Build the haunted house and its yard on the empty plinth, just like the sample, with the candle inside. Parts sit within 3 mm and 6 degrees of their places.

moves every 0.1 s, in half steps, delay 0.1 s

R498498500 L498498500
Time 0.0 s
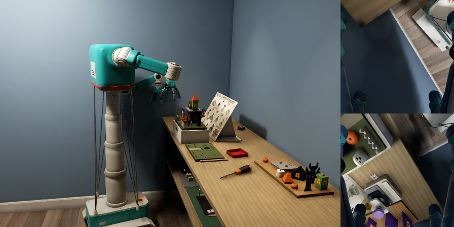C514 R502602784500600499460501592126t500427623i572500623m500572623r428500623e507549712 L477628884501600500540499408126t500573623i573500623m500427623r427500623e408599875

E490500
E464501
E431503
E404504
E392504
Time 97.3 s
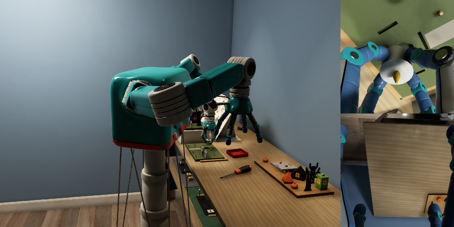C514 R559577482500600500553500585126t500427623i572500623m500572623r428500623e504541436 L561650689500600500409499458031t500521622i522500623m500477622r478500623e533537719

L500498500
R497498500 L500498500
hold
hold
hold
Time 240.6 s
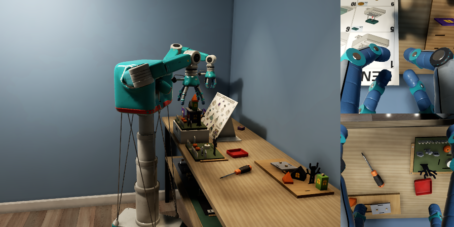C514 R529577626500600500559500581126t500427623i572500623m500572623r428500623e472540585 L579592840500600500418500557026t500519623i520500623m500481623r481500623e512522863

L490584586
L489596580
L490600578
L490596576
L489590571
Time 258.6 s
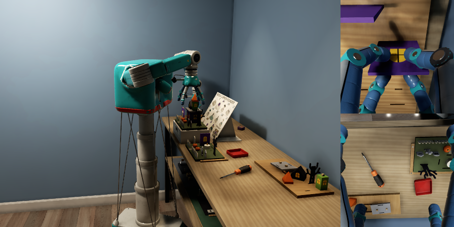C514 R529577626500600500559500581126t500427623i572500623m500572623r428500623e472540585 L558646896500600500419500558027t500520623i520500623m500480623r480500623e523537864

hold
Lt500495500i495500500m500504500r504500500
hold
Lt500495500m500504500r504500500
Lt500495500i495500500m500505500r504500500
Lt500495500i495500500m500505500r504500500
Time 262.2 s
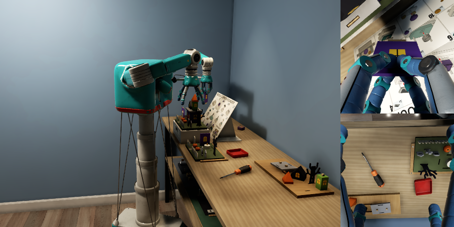C514 R529577626500600500559500581126t500427623i572500623m500572623r428500623e472540585 L566592781500600500470500595004t500507623i508500623m500490623r490500622e541531852

L504476371498526500500
L502480371498526500500
L500486370500528500500e569502375
L500492372500528500500
L497496374498530500500
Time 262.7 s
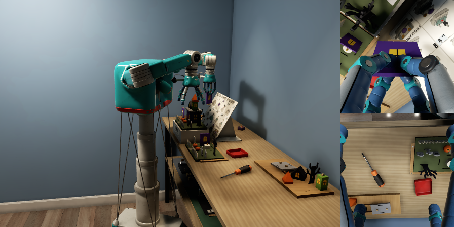C514 R529577625500600500559500581126t500427623i572500623m500572623r428500623e472540585 L567587746500600501495499600004t500507623i508500623m500490623r490500622e566535822

L495514384498528500500
L495538398498526500500
L497562411498524500500
L494580412498524500500
L492588412500526498500
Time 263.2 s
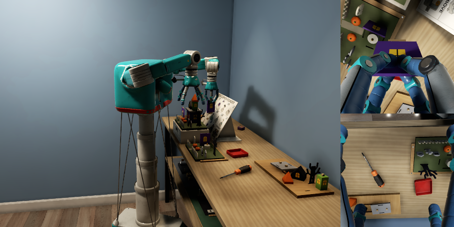C514 R529577625500600500559500581126t500427623i572500623m500572623r428500623e472540585 L566597717499600500519500598004t500507623i508500623m500490623r490500622e573541791

L492590412500526498500
L490592411498528500500e481548409
L488592413498528500500e472550411
L489588417498528500500
L486586421498528500500
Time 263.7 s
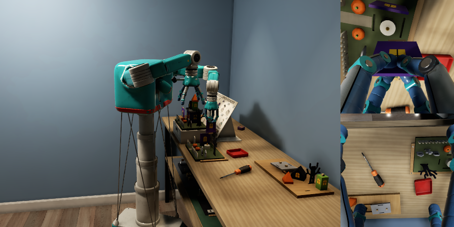C514 R529577626500600500559500581126t500427623i572500623m500572623r428500623e472540585 L564623692499600500544500590004t500507623i508500623m500490623r490500622e569556766

L488572438499524498500
L492552463499516498500
L495532485500508500500
L498516493
L499506498498500500500
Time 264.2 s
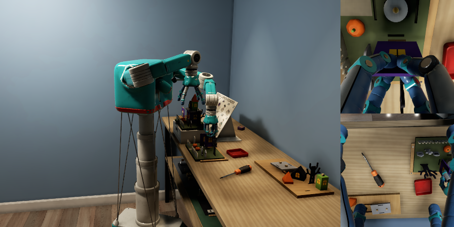C514 R529577626499600500559500581126t500427623i572500623m500572623r428500623e472540585 L562639680500600501558500582004t500507623i508500623m500490623r490500622e560567751

L498502500
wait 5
L498496501
hold
hold
hold
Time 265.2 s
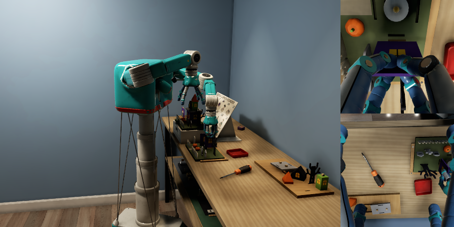C514 R529577625499600500559500581126t500427623i572500623m500572623r428500623e472540585 L562639680500600500557500582004t500507623i508500623m500490623r490500622e559568751

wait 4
L498502501
L495506503500500498500
L495506503500498498500
L495506503500498498500
L497506503
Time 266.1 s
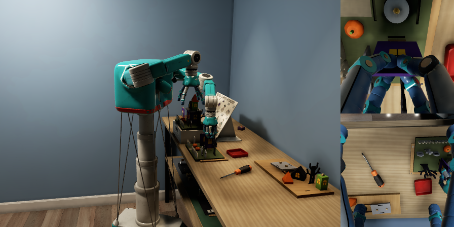C514 R529577625499600500559500581126t500427623i572500623m500572623r428500623e472540585 L561641680501600500557500582004t500507623i508500623m500490623r490500622e559569751

L498506501
L498506500
L498508500
L500508502
L500508502
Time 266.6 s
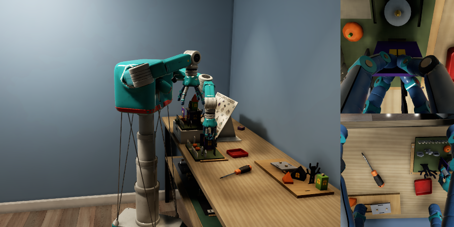C514 R529577625499600500559500581126t500427623i572500623m500572623r428500623e472540585 L561643680501600500557499582004t500507623i508500623m500490623r490500622e559570750

L500508500
L498506500
hold
hold
Lt500493496i490501494m500510494r510501494
Lt500498499i496500498m500504498r504500498
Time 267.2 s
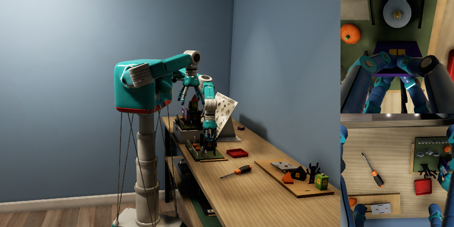C514 R529577625500600500559500581126t500427623i572500623m500572623r428500623e472540585 L561645680501600500557499582006t500508623i509500623m500489623r489500623e558571750

Lt500501500i501500500m500499500r499500500
Lt500502500i502500500m500498500r498500500
Lt500503500i503500500m500497500r497500500
Lt500504500i504500500m500496500r496500500
Lt500507500i507500500m500494500r493500500
hold
Li504500500m500498500r498500500
Lt500501500
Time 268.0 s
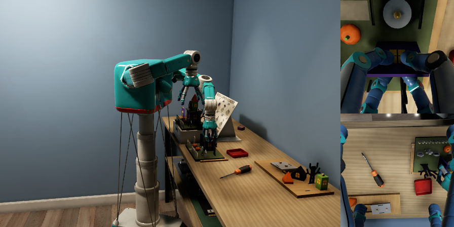C514 R529577625499600500559500581126t500427623i572500623m500572623r428500623e472540585 L561646681501600500557499582018t500516623i515500623m500484623r483500622e558571750

L498494501t500503500i503500500m500497500r498500500
L500474502i503500500
L501450504500498500500
L509434523500490500500e528458527
L516426545500482500500e540450549
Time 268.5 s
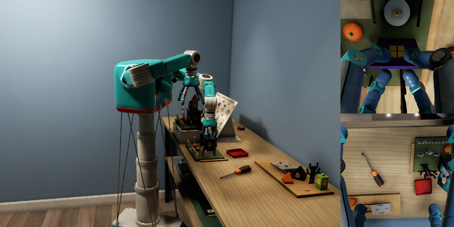C514 R529577625499600500559500581126t500427623i572500623m500572623r428500623e472540585 L561641681501600500556499583025t500519623i519500623m500481623r481500623e560569751

L524422573500472500500
L527420595500464500500
L522420604500464500500
L518422607501466502500
L513422608501466502500
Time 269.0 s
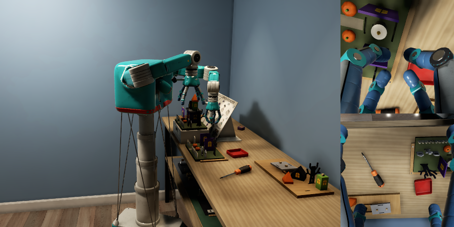C514 R529577626499600500559500581126t500427623i572500623m500572623r428500623e472540585 L568620701502600500532500595026t500519623i519500623m500480623r480500623e571556773

L509424609500468500500
L503436616500468500500e497452616
L501450624501468502500
L498462627501468502500
L494468628502468500500
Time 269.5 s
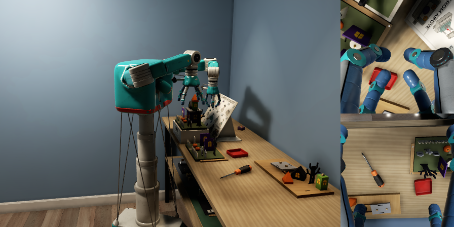C514 R529577625499600500559500581126t500427623i572500623m500572623r428500623e472540585 L570602732501600500502500600026t500519623i519500623m500480623r480500623e572544805

L492472630500468500500
L488482629500470500500
L485502630502472500500
L483520630502472500500
L483528630500474500500
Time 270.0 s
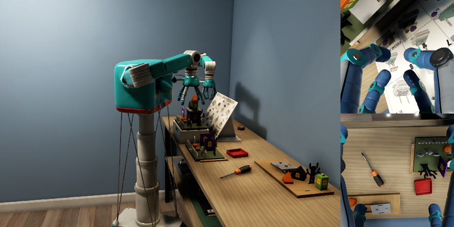C514 R529577626499600500559500581126t500427623i572500623m500572623r428500623e472540585 L568598768501600500473500596026t500519623i519500623m500480623r480500623e556537839

L482530627500474500500
L478530626500474500500
L476532626500476500500
L476532628502478500500
L476532628502478500500
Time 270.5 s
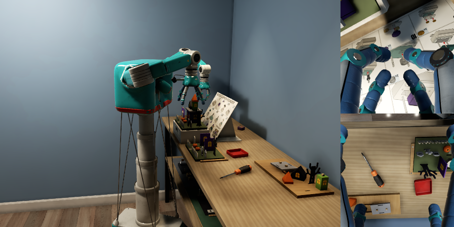C514 R529577626499600500559500581126t500427623i572500623m500572623r428500623e472540585 L563607803500600500450500587026t500519623i519500623m500480623r480500623e526529860

L474532625500476500500
L472536625500478500500e431470504
L471538623500478500500e446480502
L471538623500480500500e461486499
L470538625502480500500
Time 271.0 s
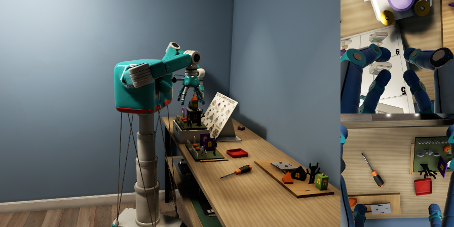C514 R529577626499600500559500581126t500427623i572500623m500572623r428500623e472540585 L557617837500600500433500575026t500519623i519500623m500480623r480500623e505520863

L469538620500480500500
L470538618500480500500
L472534610502482500500
L476526585502488500500
L484518558500492500500
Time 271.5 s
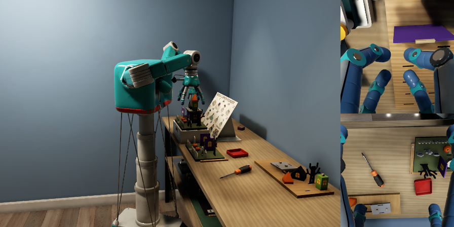C514 R529577626500600500559500581126t500427623i572500623m500572623r428500623e472540585 L549628869500600500421500561026t500519623i519500623m500480623r480500623e503519863

L493508529
hold
L498498500
hold
hold
hold
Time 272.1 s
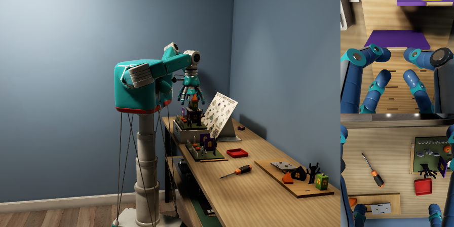C514 R529577626500600500559500581126t500427623i572500623m500572623r428500623e472540585 L547631877500600500419500558026t500519623i519500623m500480623r480500623e504521864

hold
L500498498
hold
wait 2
L500522502
L500546502
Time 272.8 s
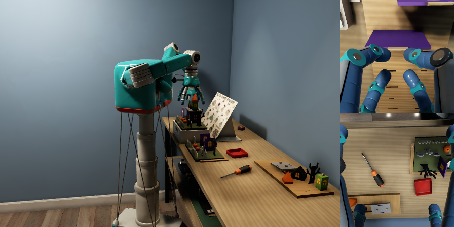C514 R529577626500600500559500581126t500427623i572500623m500572623r428500623e472540585 L547632877500600500419500558026t500519623i519500623m500480623r480500623e504521864

L500554502
L500548502
L498538501
L498526500
L498512500
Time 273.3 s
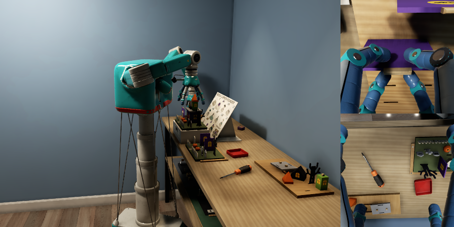C514 R529577626500600500559500581126t500427623i572500623m500572623r428500623e472540585 L547645877500600500418500558026t500519623i519500623m500480623r480500623e513528865

L500502500
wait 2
Lt500496500i497500500m500503500r503500500
Lt500495500i496500500m500504500
Lt500495500i496500500m500504500r504500500
Lt500495500i495500500m500504500r504500500
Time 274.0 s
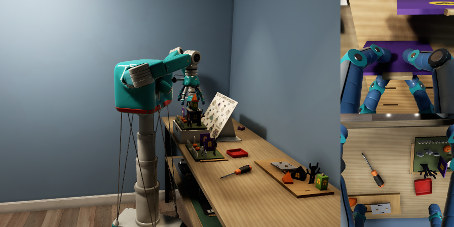C514 R529577626500600500559500581126t500427623i572500623m500572623r428500623e472540585 L547646877500600500418500558022t500517623i518500623m500482623r482500623e514529865

Lt500495500i495500500m500504500r504500500
Lt500495500i495500500m500504500r504500500
Lt500495500i495500500m500505500r504500500
Lt500495500i495500500m500505500r504500500
Lt500499500i495500500m500505500r504500500
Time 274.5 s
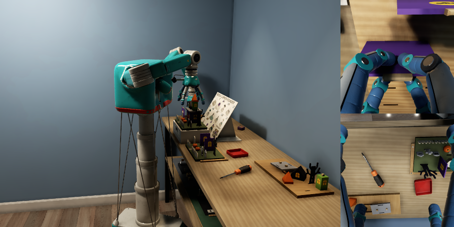C514 R529577626500600500559500581126t500427623i572500623m500572623r428500623e472540585 L547646877500600500418500558010t500510623i511500623m500487623r487500623e514529865

Lt500501500i495500500m500500499r499500500
Lt500496498i496500498m500505498r503500498
Lt500491495i491500494m500510494r509500495
Lt500488494i487500491m500516492r515500492
Lt500489494i486500491m500516491r515500492
L498494500
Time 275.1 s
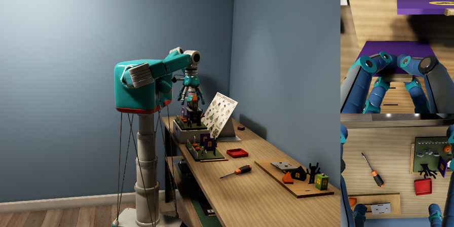C514 R529577626500600500559500581126t500427623i572500623m500572623r428500623e472540585 L547646877500600500418500558004t500507623i508500623m500490623r489500622e514529865

L498476500m500514492r513500493
L501452496
L507426479500506498500
L515408456500514498500
L519400437500520500500e441458490
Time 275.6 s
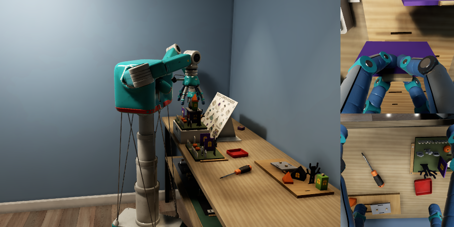C514 R529577626499600500559500581126t500427623i572500623m500572623r428500623e472540585 L548634874501600500420500561004t500507623i508500623m500490623r490500622e508523864

L524404424500526502500e448472492
L530414410500530500500
L532424399500534500500
L531430394498536501500
L529432394498538501500
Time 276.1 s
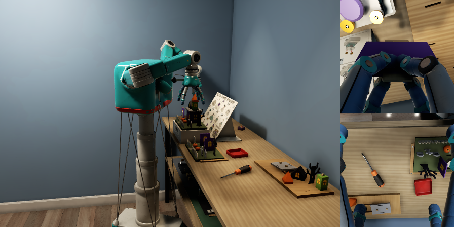C514 R529577626499600500559500581126t500427623i572500623m500572623r428500623e472540585 L556610850500600501440500580004t500507623i508500623m500490623r490500622e497516862

L529432394498538500500
L527432393500538500500
L526432389500540500500
L527438387498542501500
L527458385498544501500
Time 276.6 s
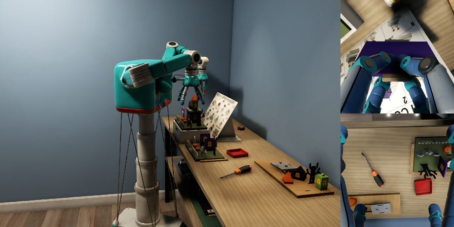C514 R529577626500600500559500581126t500427623i572500623m500572623r428500623e472540585 L563592821501600501473499596004t500507623i508500623m500490623r490500622e505519863

L525478378500548500500
L521490376500552500500
L520496373498552500500e628542446
L518498371498554500500e626538427
L513496369500556500500i486501491r512501493e620534411
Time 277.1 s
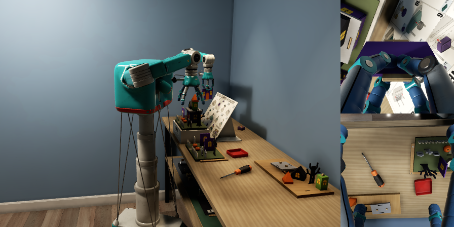C514 R529577626500600500559500581126t500427623i572500623m500572623r428500623e472540585 L569588787500600500520499598004t500507623i508500623m500490623r490500622e536530855

L508496372500558500500e606532400
L505496376500560500500e591528394
L502496379498558500500e574518390
L495496382498558501500i487501492r512501494
L490496387500560500500
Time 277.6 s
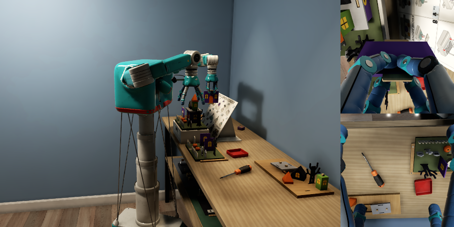C514 R529577626499600500559500581126t500427623i572500623m500572623r428500623e472540585 L571587753500600500569500573004t500507623i508500622m500490623r490500622e564538828

L487496390500560500500
L484500395498558500500i486501492r512501493
L480502401498558500500i486501492r512501493
L475514406498560500500i486501492r512501493
L470532409500558500500i486501491r512501493
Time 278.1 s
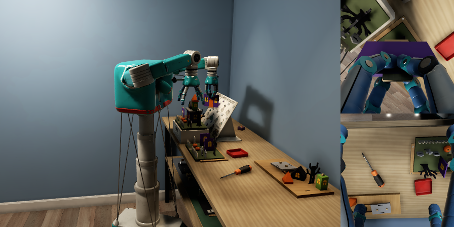C514 R529577625500600500559500581126t500427623i572500623m500572623r428500623e472540585 L567588724500600500597500525004t500507623i508500623m500490623r490500622e573541798

L467558414500558500500i486501491r512501493e499532411
L464580419498558500500i486501491r512501493e492540420
L458592426498558500500i486501492r512501494
L455594430500558500500i486501492r512502494
L454592435500554500500i486502492r512502494
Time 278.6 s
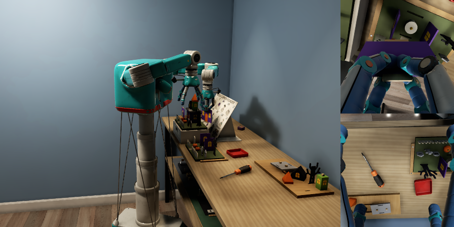C514 R529577626499600500559500581126t500427623i572500623m500572623r428500623e472539585 L557608701500600501595500470004t500507623i508500623m500490623r490500622e572551774

L456594444498548500500i486502491r512502493
L469596466498532500500i486502491r512502493
L487596487500516500500i486502491r512502493
L496576499i486502491r512502493
L498548501498500500500i486502491r512502493
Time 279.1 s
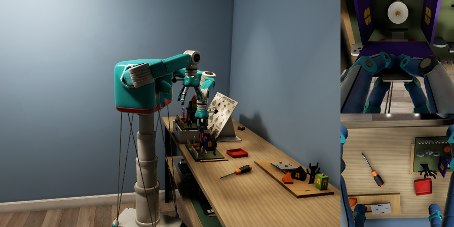C514 R529577626499600500559500581126t500427623i572500623m500572623r428500623e472539585 L550634691500600501581501442004t500507623i508500623m500490623r490500622e565566760

L498526501i486502491r512502493
L498512501i486502491r512502493
L498504500i486502491r512502493
Li486502491r512502493
Li486502492r512502493
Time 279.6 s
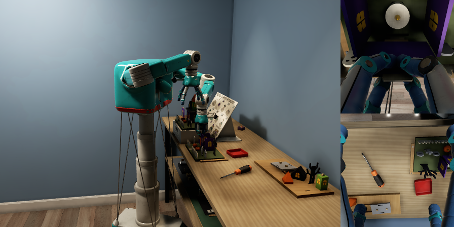C514 R529577625499600500559500581126t500427623i572500623m500572623r428500623e472539585 L550640691500600500582500442004t500507623i508500623m500490623r490500622e564571760

Li486502492r512502493
Li486502491r512502493
Li486502491r512502493
Li486502491r512502493
Li486502491r512502493
Li486502491r512502493
L497496503i486502491r512502493
Li486502491r512502493
Li486502491r512502493
